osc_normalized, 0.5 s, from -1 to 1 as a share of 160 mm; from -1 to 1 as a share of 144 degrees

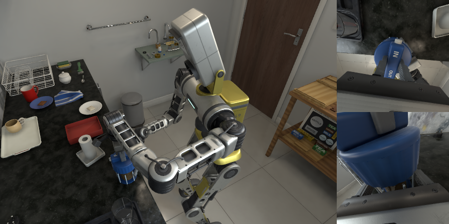R 449 51 54, 56 79 -26, 82 -58 0, 91. L 446 46 159, 0 0 -100, 5 -100 0, 31. Base. Camera 418 653 872, -23 -74 -64, -95 30 -1

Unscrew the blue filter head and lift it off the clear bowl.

[0.004, -0.007, 0.000, 0.000, 0.000, -0.039, -0.48, -0.002, 0.004, 0.004, 0.000, 0.000, 0.411, 1.00, 0.000, 0.000, 0.000]
